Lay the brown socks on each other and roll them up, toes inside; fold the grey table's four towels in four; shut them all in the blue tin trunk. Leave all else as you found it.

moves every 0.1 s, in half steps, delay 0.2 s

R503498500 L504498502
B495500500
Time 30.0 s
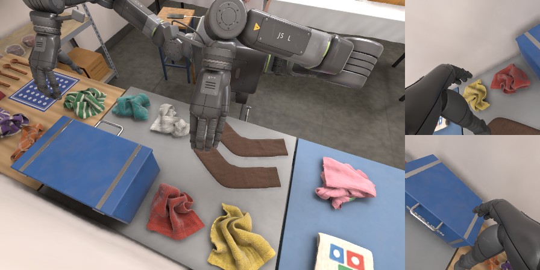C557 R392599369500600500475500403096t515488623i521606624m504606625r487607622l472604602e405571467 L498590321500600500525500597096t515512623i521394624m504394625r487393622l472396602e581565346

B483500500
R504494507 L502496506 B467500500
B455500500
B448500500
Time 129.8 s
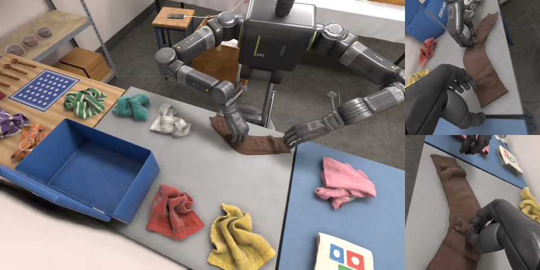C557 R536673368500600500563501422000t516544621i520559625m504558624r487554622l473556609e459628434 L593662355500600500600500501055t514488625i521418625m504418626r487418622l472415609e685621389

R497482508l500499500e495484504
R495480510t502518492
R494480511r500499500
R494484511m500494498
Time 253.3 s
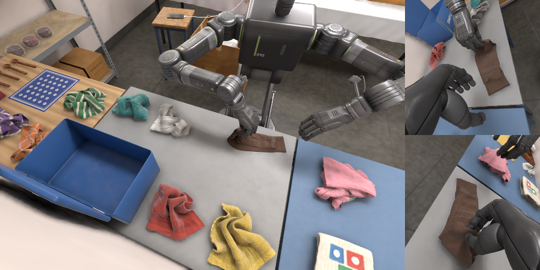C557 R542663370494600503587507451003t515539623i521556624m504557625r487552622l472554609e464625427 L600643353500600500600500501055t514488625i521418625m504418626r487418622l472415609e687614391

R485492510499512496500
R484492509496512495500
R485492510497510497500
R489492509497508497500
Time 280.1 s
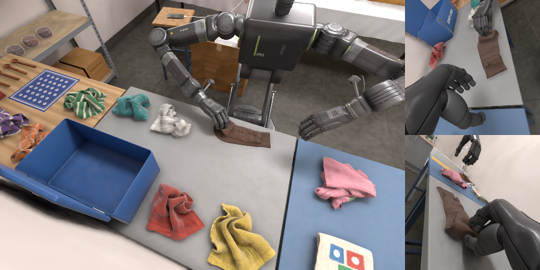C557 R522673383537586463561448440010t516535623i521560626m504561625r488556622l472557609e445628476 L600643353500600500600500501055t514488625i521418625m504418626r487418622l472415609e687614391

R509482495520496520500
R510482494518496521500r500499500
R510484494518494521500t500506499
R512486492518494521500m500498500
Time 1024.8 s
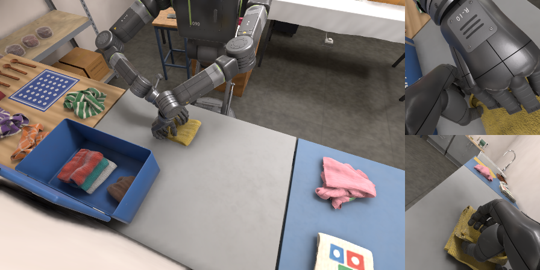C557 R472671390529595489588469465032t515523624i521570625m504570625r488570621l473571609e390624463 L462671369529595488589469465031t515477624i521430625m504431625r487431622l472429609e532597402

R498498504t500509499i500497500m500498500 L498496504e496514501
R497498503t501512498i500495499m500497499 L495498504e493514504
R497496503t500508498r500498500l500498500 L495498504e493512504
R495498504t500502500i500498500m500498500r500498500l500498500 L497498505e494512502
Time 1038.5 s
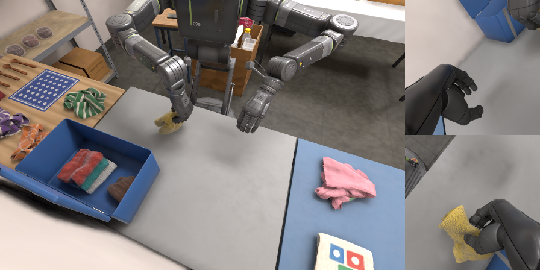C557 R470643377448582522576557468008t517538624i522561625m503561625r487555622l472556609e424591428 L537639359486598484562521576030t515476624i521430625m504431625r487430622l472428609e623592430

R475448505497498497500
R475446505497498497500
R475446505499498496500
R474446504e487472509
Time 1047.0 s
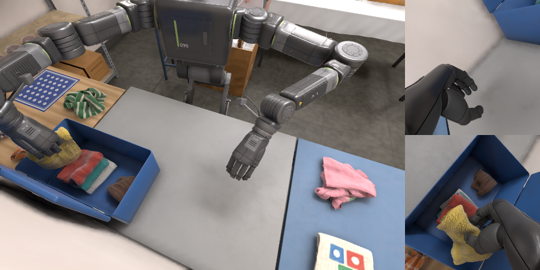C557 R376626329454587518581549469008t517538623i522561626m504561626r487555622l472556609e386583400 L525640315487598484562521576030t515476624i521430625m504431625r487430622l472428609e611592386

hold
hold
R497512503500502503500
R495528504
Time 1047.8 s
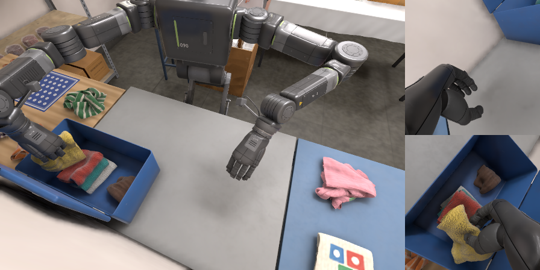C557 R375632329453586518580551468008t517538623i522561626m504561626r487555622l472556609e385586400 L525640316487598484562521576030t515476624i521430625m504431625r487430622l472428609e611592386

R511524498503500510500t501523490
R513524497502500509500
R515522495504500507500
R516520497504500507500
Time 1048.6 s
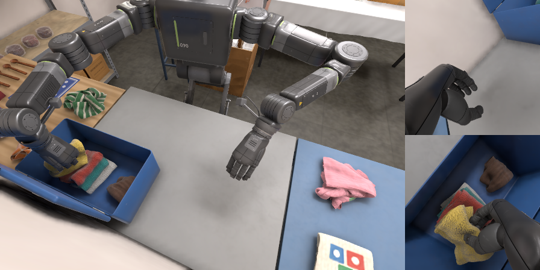C557 R379642328443579522574561471008t517538624i522560625m504560625r487555622l472556609e389591397 L525640315487598484562521576030t515476624i521430625m504431625r487430622l472428609e611592386

R520516493e518500487
R519514494500500500500
R519514494497500497500
R517514496499500496500
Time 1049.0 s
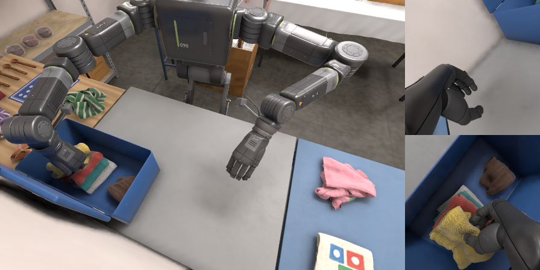C557 R384647326441577523572563472008t517538624i522560625m504560625r487555622l472556609e393592394 L525640315487598484562521576030t515476624i521430625m504431625r487430622l472428609e611592386

R516514494498500494500
R517512496496500493500
R517512496496498493500
R516512497496498493500
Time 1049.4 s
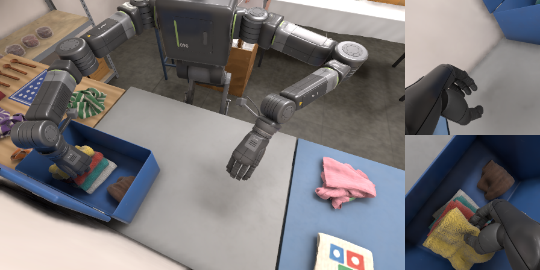C557 R387650324443579522574561471008t517538624i522560625m504560625r487555622l472556609e394593394 L525640316487598484562521576030t515476624i521430625m504431625r487430622l472428609e611592386

R515510495497500490500
R513508497498500491500
R509506498498500494500i498485495
R506504500497500497500
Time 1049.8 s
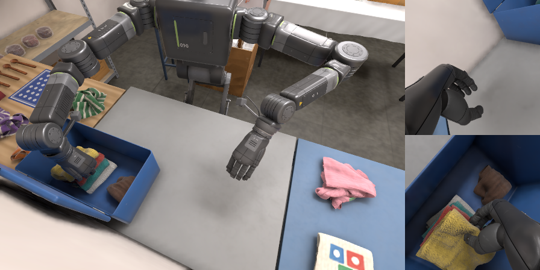C557 R391653323449583520578555470008t517538624i522561625m504561625r487555622l472556609e395596394 L525640315487598484562521576030t515476624i521430625m504431625r487430622l472428609e611592386

hold
R501500502499500498500
hold
hold
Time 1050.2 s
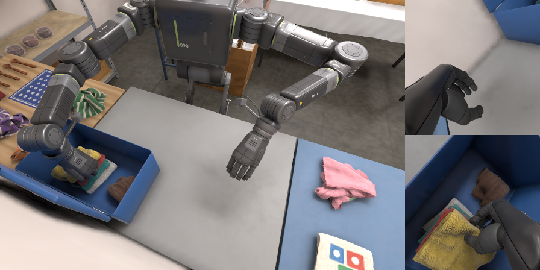C557 R392654322450584519579554469008t517538624i521561626m504560625r487555622l472556609e394596394 L525640315487598484562521576030t515476624i521430625m504431625r487430622l472428609e611592386

R500498503
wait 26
R500498503499500496500t501522491i500486495
R500496503498500494500t500512495i500491497m500496498r500503500l500503500
R501496502497500490500t499499499i500499499m500501499r500507500l500508500
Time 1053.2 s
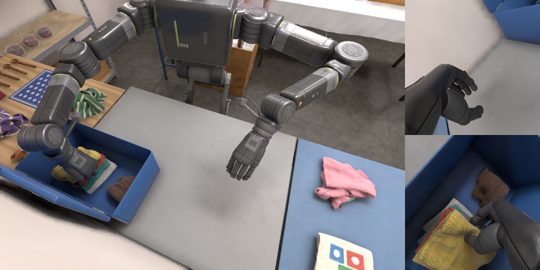C557 R393654322451585519579552469008t517538624i521561626m504561625r487555622l472556609e394596394 L525640315487598484562521576030t515476624i521430625m504431625r487430622l472428609e611592386

R503498500494500487500t498492501i500503500m500503500r500509500
R501498502493500482500t498493501l500506500
R503496503493500482500t499494501i500502500m501502500
R503496503494500484500t499491500i500506500m501506500r500506500l500508500
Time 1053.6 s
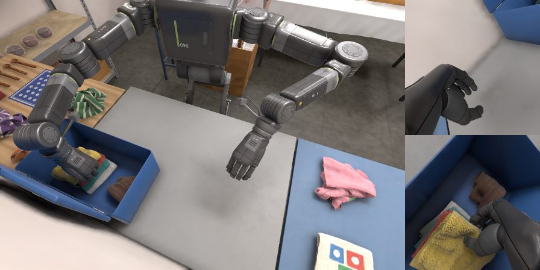C557 R394654322457589516583546468016t515532624i521563626m504563625r487563622l472564609e393597395 L525640315487598484562521576030t515476624i521430625m504431625r487430622l472428609e611592386

R503498500494500484500t500487500i500509500m500509500r500509500l500510500
R500498500493500482500t500488499
R503496500493500482500t500492499
R503496500493500485500t500496499
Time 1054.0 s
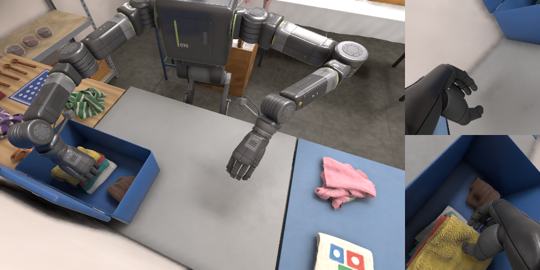C557 R395654321470595512588533466039t515518624i521572626m504572626r487572622l472574609e390599397 L525640315487598484562521576030t515476624i521430625m504431625r487430622l472428609e611592386

R504498502493500485500t500496500i500503500m500503500r500503500l500503500
R504498502494500484500t501496501i500508500m500508500r500509500l500508500
R503498500494500484500t501496501i500509500m500509500r500509500l501507500
R503496500494500484500
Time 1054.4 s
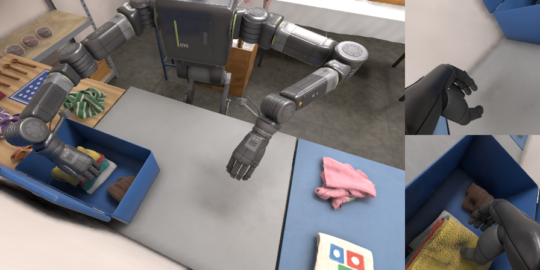C557 R396654321480598507591521465049t515512624i521576626m504576626r487577622l472579609e388601399 L525640316487598484562521576030t515476624i521430625m504431625r487430622l472428609e611592386

R503496500494500487500l500503500
R504496502494500487500
R504496502495500488500
R503496500495500488500
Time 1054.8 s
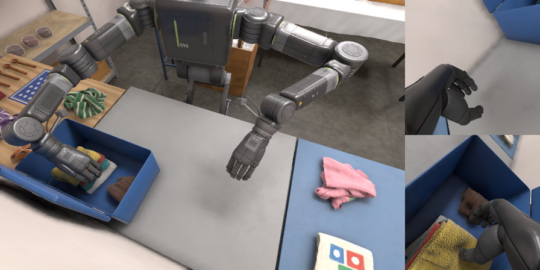C557 R397653320489599504593512464058t515510625i521582626m504582626r487583622l473584609e387602400 L525640315487598484562521576030t515476624i521430625m504431625r487430622l472428609e611592386

R504494499495500488500t500501500
R504488502497500490500
R500480503498500491500t500502500
R500474503498500494500
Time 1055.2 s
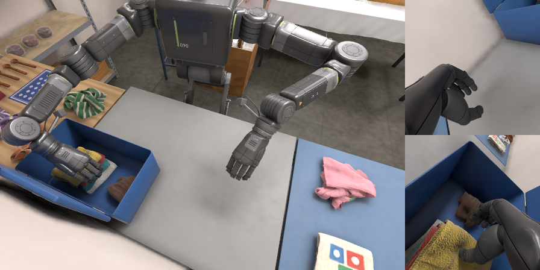C557 R398653320497600501593503464058t515509625i521582626m504582626r487583622l472585609e387603400 L525640316487598484562521576030t515476624i521430625m504431625r487430622l472428609e611592386

R500470503
R500468503497500497500
R497468503499500496500
R497468503499500496500
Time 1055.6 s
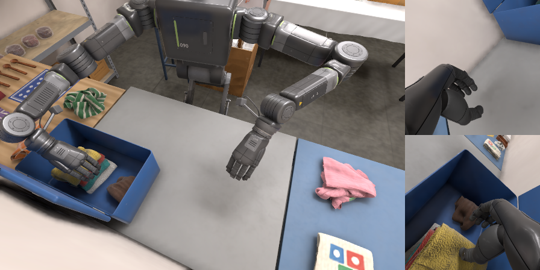C557 R398648320501600499593499464057t515511625i521582626m504582626r487583622l472585609e386603401 L525640316487598484562521576030t515476624i521430625m504431625r487430622l472428609e611592386

R498470504499500496500e496482501
R498476504
R498482504
hold
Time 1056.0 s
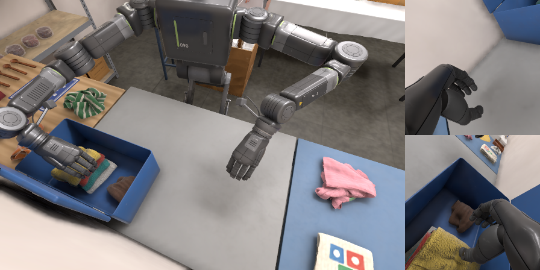C557 R398642320504600499593496464057t515511625i521582626m504582626r487583622l472585609e385600401 L525640315487598484562521576030t515476624i521430625m504431625r487430622l472428609e611592386

hold
hold
R500490506499504498500t500502500i500498500m500497500r500497500l500497500
R501480507499506498500t500505500i500496500m500495500r500495500l500495500
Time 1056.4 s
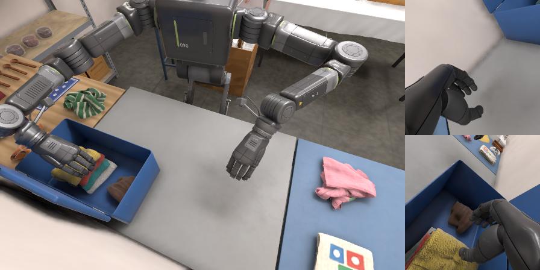C557 R398640320504600499593496464057t515511625i521582626m504582626r487583622l472585609e384599401 L525640315487598484562521576030t515476624i521430625m504431625r487430622l472428609e611592386

R502466511500512500500i500496500m500495500r500495500l500495500
R503454513500516500500t500504500i500495500m500495500r500495500l500495500
R504444517500518500500t500504500i500495500
R503440519499520498500t500502500i500498500m500499500
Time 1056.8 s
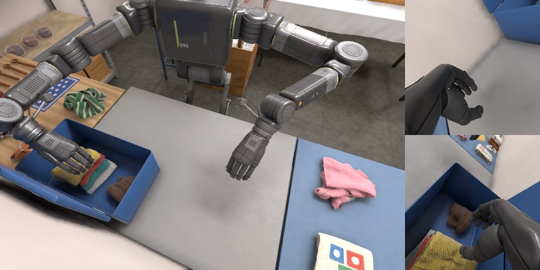C557 R398636321504600498591496459048t515515625i521578626m504577626r487578622l472580609e382598404 L524640315487598484562521576030t515476624i521430625m504431625r487430622l472428609e611592386

R503440519499520498500t500510499i500494499m500497499
R503442519497522497500t499504500i500496500m500496500r500497500l500497500
R506446516495522497500t499504500i500495500m500495500r500495500l500495500
R505450515492524494500t500503500i500497500m500499500e472488538
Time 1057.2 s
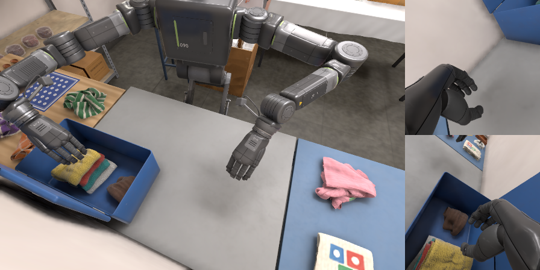C557 R399623325505600496583494445034t515523624i521572625m504573625r487574622l472576609e374595412 L525639316487598484562521576030t515476624i521430625m504431625r487430622l472428609e611592386

R503454510487526490500t501512497i500493498m500497499e470492545
R502460509482528489500t500502500i500499500m500499500
R505462509481528487500t500497500i500502500
R505464509480528486500i500503501
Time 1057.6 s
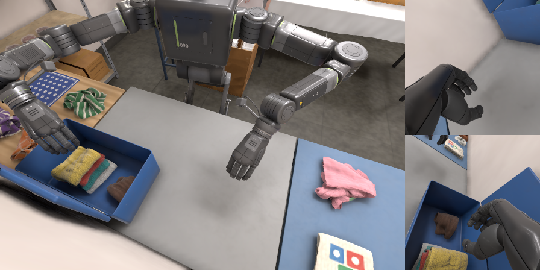C557 R400615326508599489573486433023t516530623i521566625m504570625r487570622l472572609e369593418 L525640316487598484562521576030t515476624i521430625m504431625r487430622l472428609e611592386

R505462509480528486500
R502464509481528487500t500499501
R505464509481528487500
R505464509481528487500
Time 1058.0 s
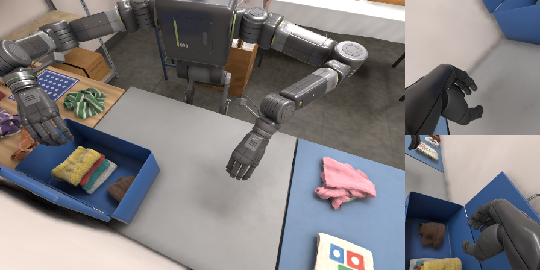C557 R401607327514595471554469422030t515524624i521569626m504570625r487570622l472572609e363594430 L524639316487598484562521576030t515476624i521430625m504431625r487430622l472428609e611592386

R505462509481528487500
R505464509481528487500
R507464508478528487500
R507466505478528490500t500502500i500498500m500498500r500498500l500498500
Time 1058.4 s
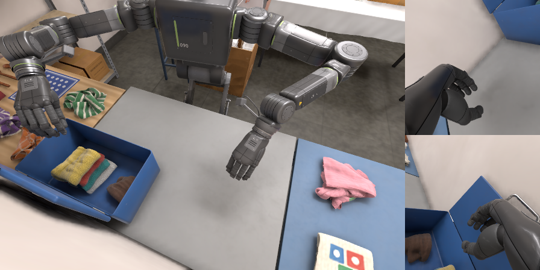C557 R402600328515590458537456418030t515524625i521569626m504570625r487570622l472572609e361594435 L524639316487598484562521576030t515476624i521430625m504431625r487430622l472428609e611592386

R504466502478526493500t500505499i500497500m500499500
R502466496476526494500t500502500i500499500m500498500
R499466493473526497500
R499466490473524499500t500499500
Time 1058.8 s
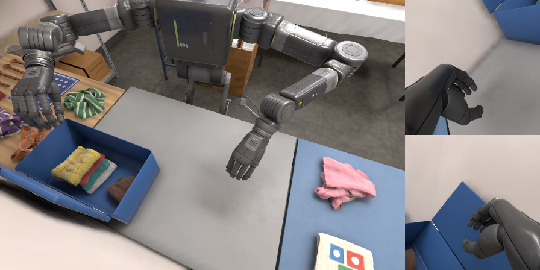C557 R402593327510580441516440422025t515527624i521567626m504568625r487568622l472570609e359595441 L524639316487598484562521576030t515476624i521430625m504431625r487430622l472428609e611592386

R501468489472524501500e505516488
R500468487472526501500e509520479
R498466489472526501500e512526474
R498468489473524502500
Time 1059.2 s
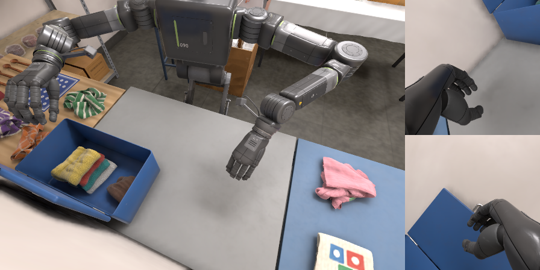C557 R402586324498567426504426433026t515526624i521568626m504567625r487568622l472570609e360598438 L524639316487598484562521576030t515476624i521430625m504431625r487430622l472428609e611592386

R500468487473524502500
R498468486472526501500
R497468484472524501500
R494472481473522502500
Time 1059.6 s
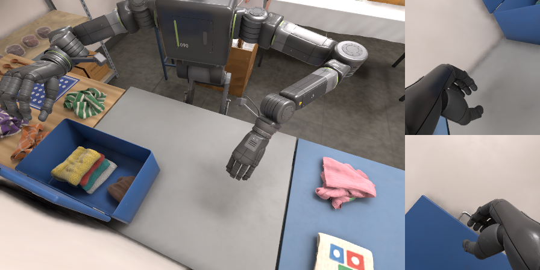C557 R401579321484551416494414449026t515526624i521568626m504567625r487568622l472570609e364605431 L524640316487598484562521576030t515476624i521430625m504431625r487430622l472428609e611592386

R491478474475518505500
R488482468477516504500
R485486461478512505500
R483488456478510508500e527520467
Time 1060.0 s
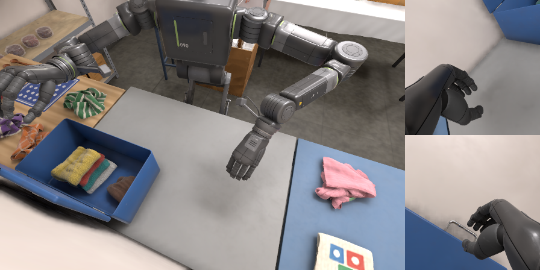C557 R399574315472536411489407466026t515526624i521568626m504567625r487568622l472570609e369611424 L525640315487598484562521576030t515476624i521430625m504431625r487430622l472428609e611592386

R483492456481510509500
R486492462482508507500
R489492472485506505500
R493494482490504503500
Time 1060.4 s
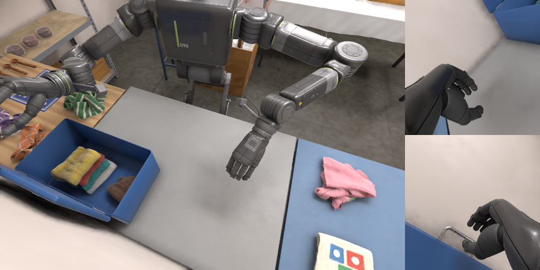C557 R396572307465524409492403478026t515526624i521568626m504567625r487568622l472570609e373614419 L524640315487598484562521576030t515476624i521430625m504431625r487430622l472428609e611592386

hold
hold
hold
R497500500
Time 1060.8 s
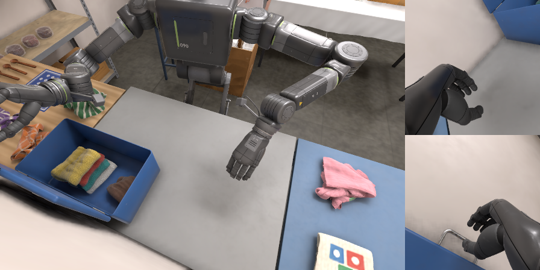C557 R395571303463517409494402484026t515526624i521568626m504567625r487568622l472570609e377616415 L525640316487598484562521576030t515476624i521430625m504431625r487430622l472428609e611592386

R496500495
R494500490
R493498485
R490500482
R490500479
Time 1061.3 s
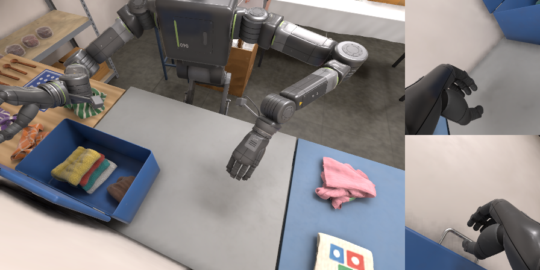C557 R394572301463518409494402484026t515526624i521568626m504567625r487568622l472570609e378616414 L525640315487598484562521576030t515476624i521430625m504431625r487430622l472428609e611592386

R490500479
R490500479
R490500482e506492489
R491500484
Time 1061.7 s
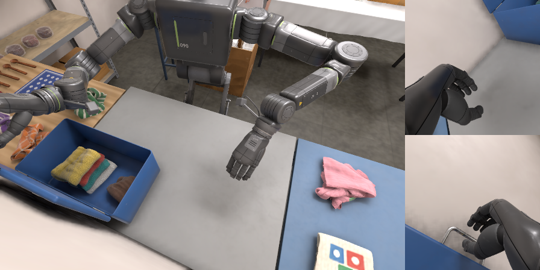C557 R392572297463518409494402484026t515526624i521568626m504567625r487568622l472570609e379616412 L525640315487598484562521576030t515476624i521430625m504431625r487430622l472428609e611592386

R492500488
R496500493
hold
R498498501
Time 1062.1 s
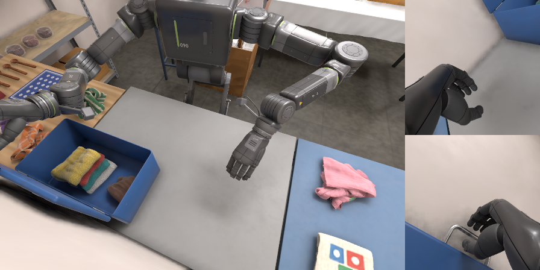C557 R391573293463518409493402484026t515526624i521568626m504567625r487568622l472570609e381615410 L525640315487598484562521576030t515476624i521430625m504431625r487430622l472428609e611592386

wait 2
Rt500505500i500494500m500495500r500494500l500495500
hold
Rt500505500i500494500m500495500r500494500l500495500
Rt500504500i500494500m500495500r500494500l500495500
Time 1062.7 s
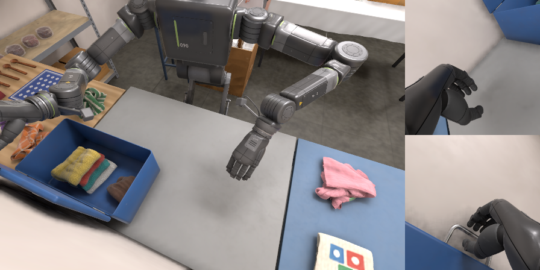C557 R390573293463517409494402484021t515529624i521565626m504565625r487565622l472568609e381615410 L525640316487598484562521576030t515476624i521430625m504431625r487430622l472428609e611592386

Rt500504500i500494500m500495500r500494500l500495500
Rt500504500i500493500m500495500r500494500l500495500
Rt500504500i500493500m500495500r500494500l500495500
Rt500499500m500495500r500494499l501495500
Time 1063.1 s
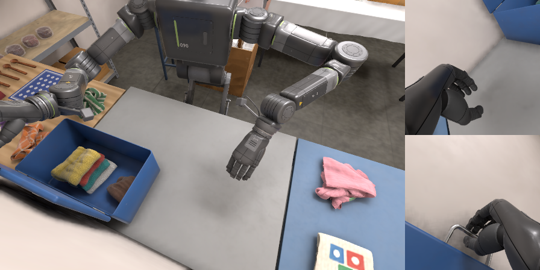C557 R390573293463518409494402484008t515534625i521556626m504558625r487557622l472560609e381615410 L525640315487598484562521576030t515476624i521430625m504431625r487430622l472428609e611592386

Ri500498499m500494500r500499499l501495500
Rt500508498i499493498m500499499r501497499l500492500
Rt501518495i499490497m500499498
Rt502524492i499486495m500497497r501497499
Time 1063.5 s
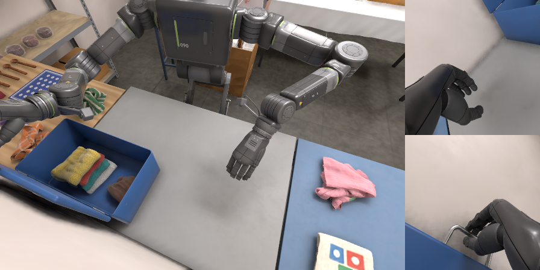C557 R390572293463517409494402484006t515532625i521554626m504554626r487554622l473555609e381615410 L525640316487598484562521576030t515476624i521430625m504431625r487430622l472428609e611592386

Rt502523491i498485494m501495497r500496498
Rt502523491i498484494m501494497r500495498
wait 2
Rm500495498
hold
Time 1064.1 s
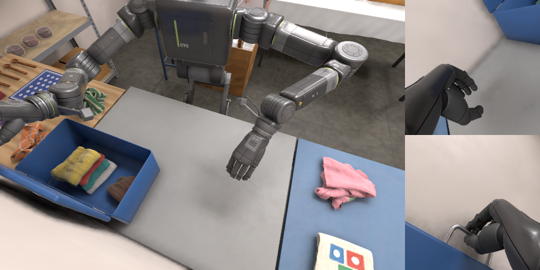C557 R390572293463517409494402484003t516535625i524553626m504554625r487554622l472549609e381615410 L525640316487598484562521576030t515476624i521430625m504431625r487430622l472428609e611592386

R502500506
R503500510
R506500516502500499500
R510500523503500497500
R513502531504500499500
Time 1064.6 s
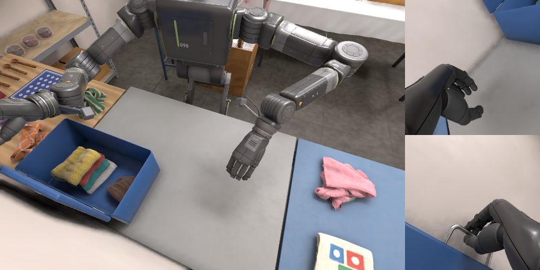C557 R391572294463517409493402484003t516535625i524553626m504554625r487554622l472549609e381615410 L525640316487598484562521576030t515476624i521430625m504431625r487430622l472428609e611592386

R514502535506500498500
R515504539506500498500
R517506541506500498500e480498523
R517508541506500498500
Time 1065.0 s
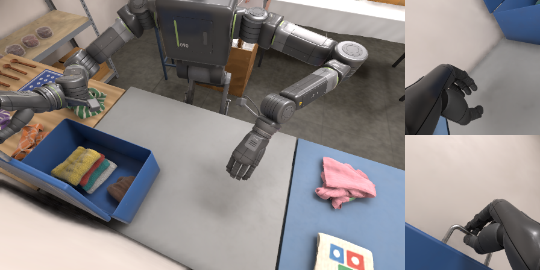C557 R393573300463521410492402481003t516535625i524552626m504553625r487554622l472549609e378616413 L525639316487598484562521576030t515476624i521430625m504431625r487430622l472428609e611592386

R517508541506500498500
R515510539507498496500
R515510539507500496500
R515512539506500498500
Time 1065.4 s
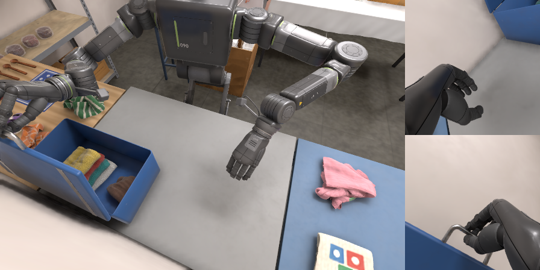C557 R397574309463525410490403477002t516535625i524552626m504553625r487553622l472549609e374616418 L525640316487598484562521576030t515476624i521430625m504431625r487430622l472428609e611592386

R515514539506500498500
R514514538506500498500
R514514538506500498500e489496518
R514516538506500498500t503524491i496485494m500498499r501496498
